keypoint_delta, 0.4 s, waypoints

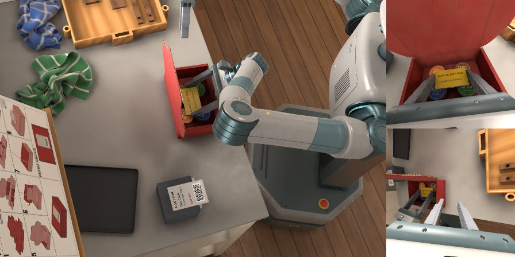R 134 1480 973, 3 88 -47, -6 47 88, 44. L 173 1573 758, -69 71 -15, -21 0 98, 99. Base. Camera 1616, 10 92 38, 99 -11 0

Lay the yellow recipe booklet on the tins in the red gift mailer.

R500500500500500500500500500 L500498498502501488497501512 B500500500
